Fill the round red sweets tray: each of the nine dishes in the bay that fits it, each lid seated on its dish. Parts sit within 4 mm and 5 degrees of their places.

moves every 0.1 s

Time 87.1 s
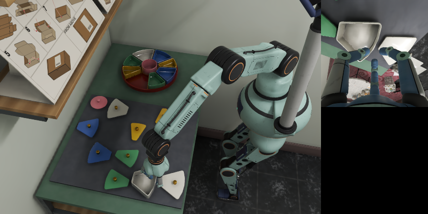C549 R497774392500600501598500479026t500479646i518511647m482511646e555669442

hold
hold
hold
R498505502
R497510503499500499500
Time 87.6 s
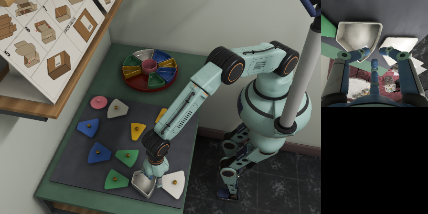C549 R497776393500600500598500479026t500479646i518511647m482511646e555670442

R497514501
R499515500
R500514500
R500511500
R499507500
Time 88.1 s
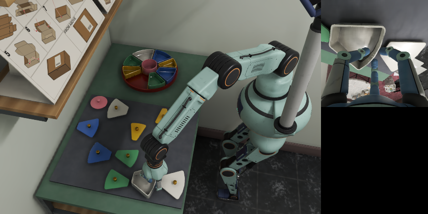C549 R496782393501600500598499479026t500479646i518511647m482511646e553675442

hold
R500500500
hold
Rt500508501i493496501m506496501
Rt500517495i488493495m512493495
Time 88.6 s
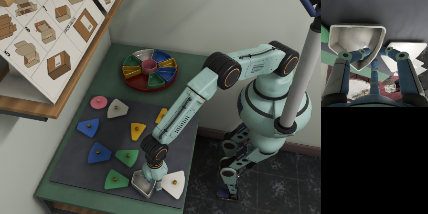C549 R496783393500600499598499479020t500483647i516509647m484509647e553675441

Rt500519493i487492494m513492494
Rt500520490i487492492m514492492
Rt500518490i488492492m513492491
Rt500518489i489490491m511490491
Rt500516490
Rm509489492
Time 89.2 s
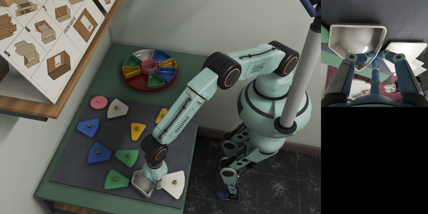C549 R496783393500600500598499479001t500494643i507507643m493507643e553675441

hold
Ri491489492m508489493
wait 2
R500487502
R499474506500501500500
R496469522501507500500
R492472540501515500500
